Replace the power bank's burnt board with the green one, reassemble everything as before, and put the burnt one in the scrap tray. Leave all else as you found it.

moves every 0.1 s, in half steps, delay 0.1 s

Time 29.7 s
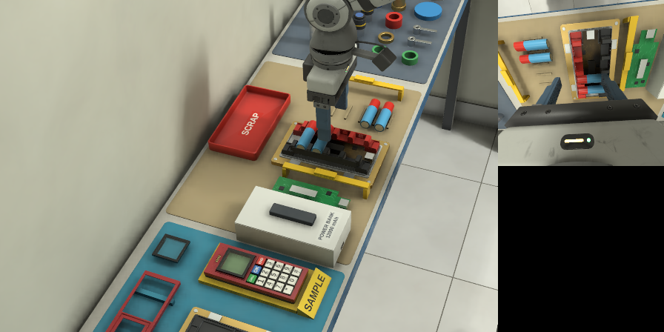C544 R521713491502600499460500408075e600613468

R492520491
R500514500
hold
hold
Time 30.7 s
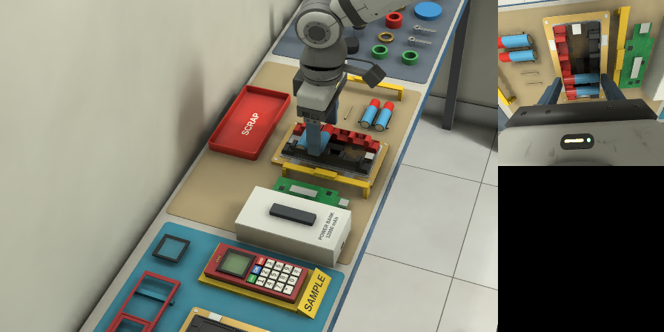C544 R518717488501600499460499408068e597614467

R500500500500500500490
R500500500500500500490
R500492500500500500490
R500480500
R507468507
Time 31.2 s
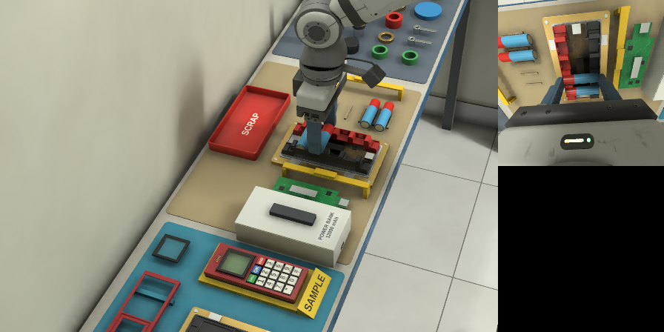C544 R518717488501600498460499408064e597614467

R515466519
R530476543
R546494566
R558514585
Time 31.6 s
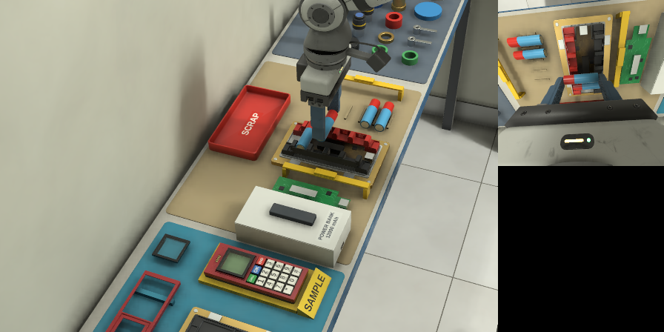C544 R521711492501600499460499408064e601612468

R560530588
R554540575501500499500
R538544554
R521540529
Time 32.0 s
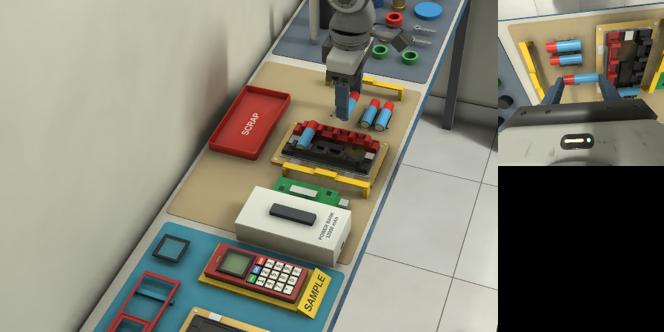C544 R532716508501600498460499409064e605611475

R508532512
R503518503
hold
hold
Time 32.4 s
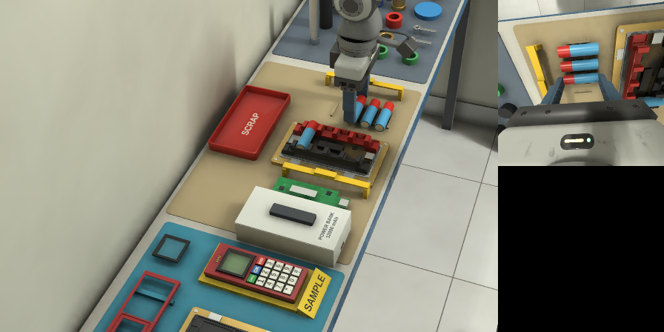C544 R535723512501600499460499408064e604613478

hold
R500500500500500500511
hold
hold
hold
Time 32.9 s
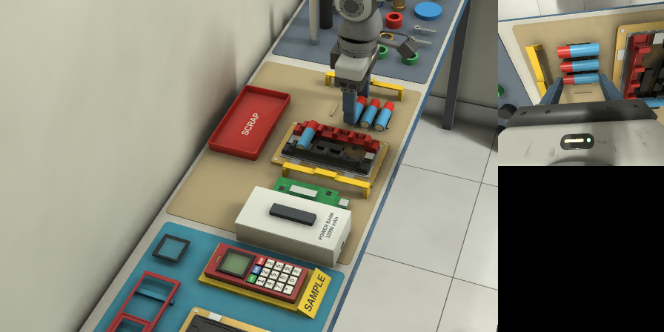C544 R535723512501600498460499408072e604613478

hold
hold
R499492499
R497478497
R481462482
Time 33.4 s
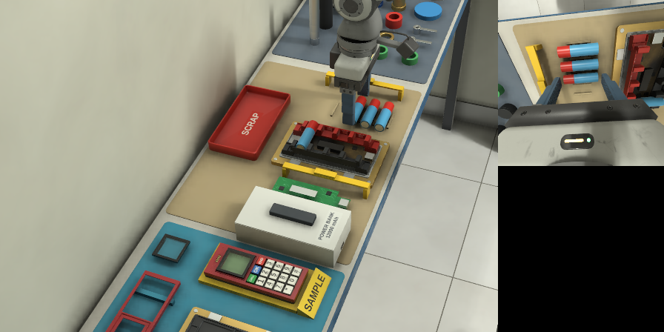C544 R534722512501600499460499408075e604613478

R455452459
R431456435
R416470422
R418488423
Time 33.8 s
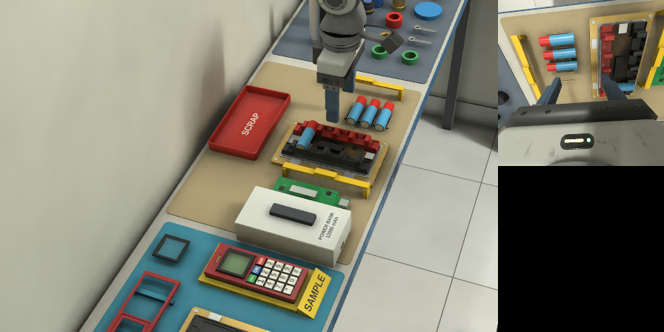C544 R525713503501600499460499408075e602612474

R426504432
R447516453
R473524476
R493522493
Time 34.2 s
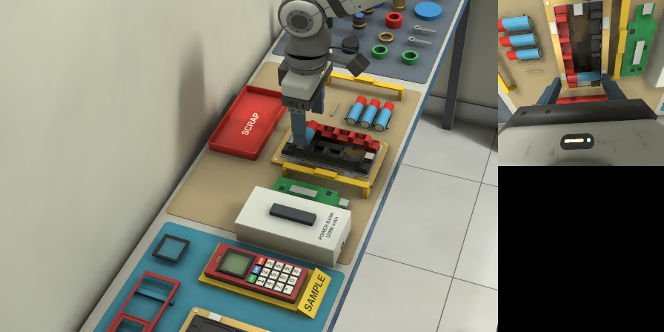C544 R512715491502600499460500408075e594617469

R501512499
hold
hold
hold
R500498500500500500460
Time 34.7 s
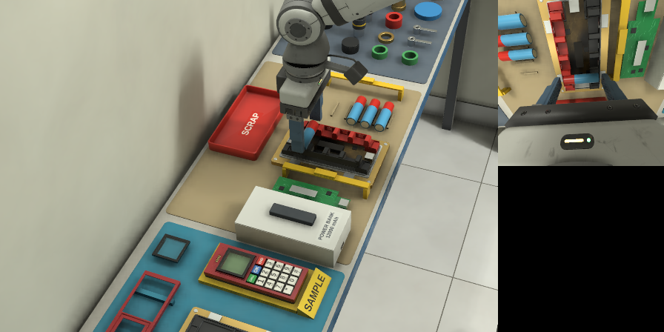C544 R512717491501600499460499408075e592618469

R500498500500500500460
R500500500500500500460
R500500500500500500460
R500500500500500500490
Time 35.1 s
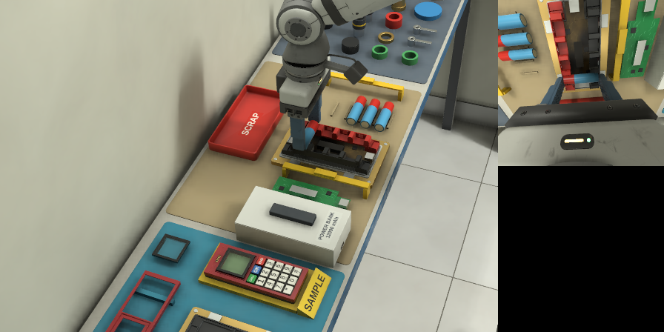C544 R512717491501600499460499408064e592618469

R500500500500500500490
R500492500500500500490
R500480500
R507470507
R516466521
R530476543
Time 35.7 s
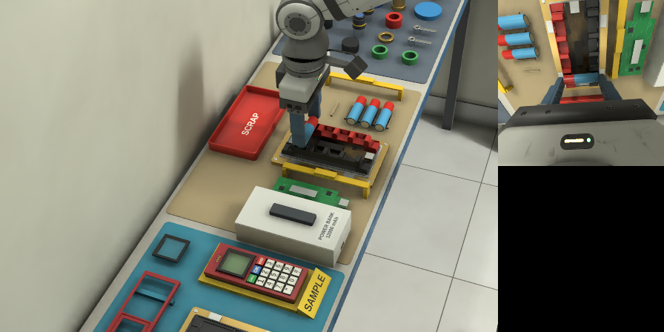C544 R512714491501600499460499408064e593618469

R546494566
R558516582
R563530588
R554540575
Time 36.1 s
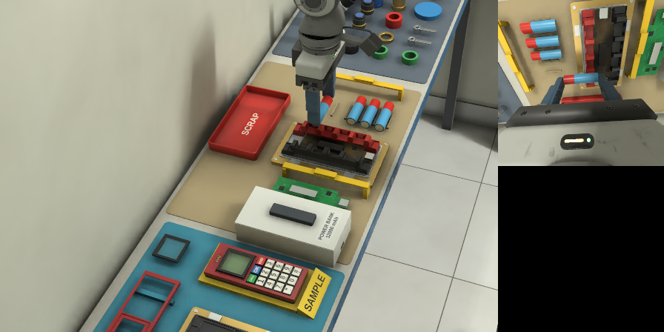C544 R520712503501600498460499408064e598615473

R540544553
R521540529
R509532513
R503518503
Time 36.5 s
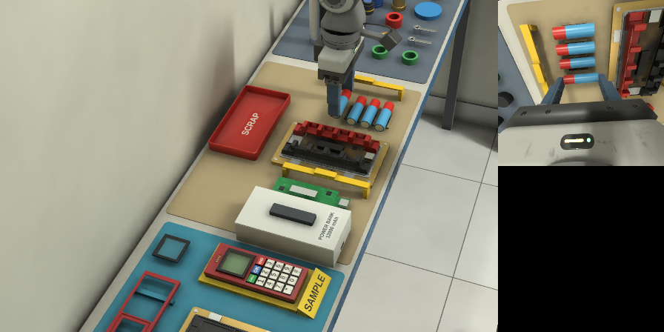C544 R528720514501600498460499409064e600615479

hold
hold
R500502500500498500511
hold
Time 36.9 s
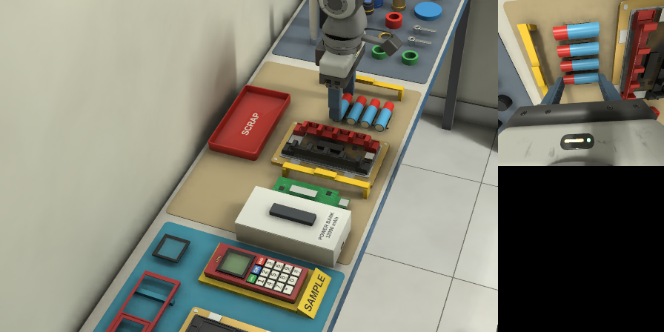C544 R528723515501600499460499408064e599616480

hold
hold
hold
R501492499
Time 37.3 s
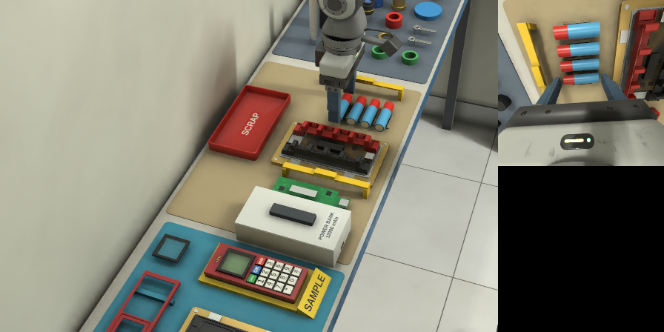C544 R528723515501600499461499408075e599616480

R500488500
R500484500
R500486500
R500490500
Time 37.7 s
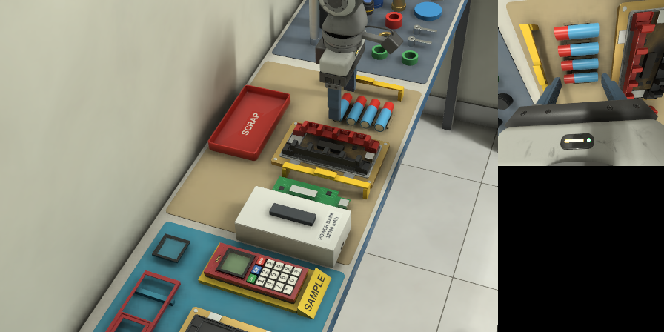C544 R529721515501600499461499408075e600616479

hold
hold
hold
R498490491500502500460
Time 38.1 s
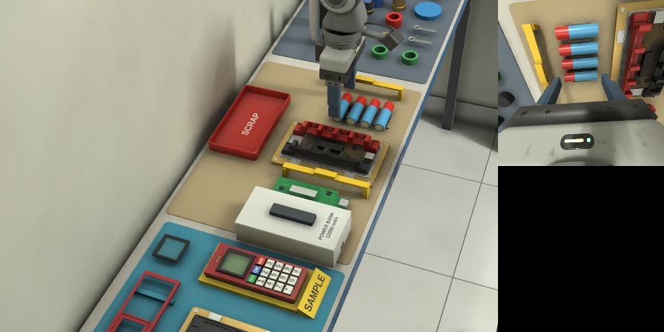C544 R528720515501600499460499408075e600615479

R495482480500502500460
R491476454500500500460
R487476431500500500465
R482480414
